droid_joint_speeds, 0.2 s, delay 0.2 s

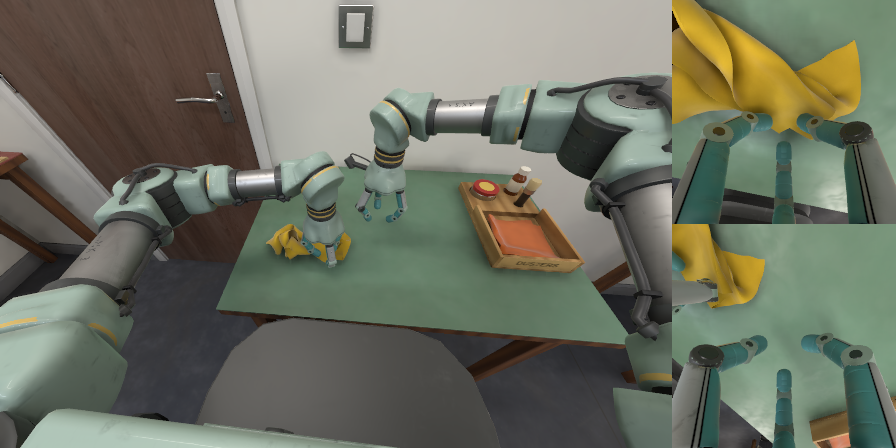R joints 106 16 -111 84 -100 90 -86, 542 -58 98, 0 0 -100, 53 -85 0, 42, tips 0 -29 146, 25 15 147, -25 15 147. L joints 79 25 -85 107 -136 112 9, 457 66 24, 1 -3 -100, 81 -59 3, 30, tips 0 24 146, 20 -11 146, -20 -11 146. Torso joints 266. Base. Head 5 47. Camera 106 8 520, 67 6 -74, 9 -100 0

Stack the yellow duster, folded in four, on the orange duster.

[0.00, 0.00, 0.00, -0.01, 0.00, 0.00, -0.01, 0.70, 0.000, 0.000, 0.000, 0.000, 0.000, 0.000, 0.000, 0.000, 0.000, 0.00, 0.00, 0.00, -0.01, 0.00, 0.00, 0.00, 0.77, 0.000, 0.000, 0.000, 0.005, 0.000, -0.004, 0.000, 0.000, 0.000, 0.000, 0.000, 0.000, 0.00, 0.00, 0.00]
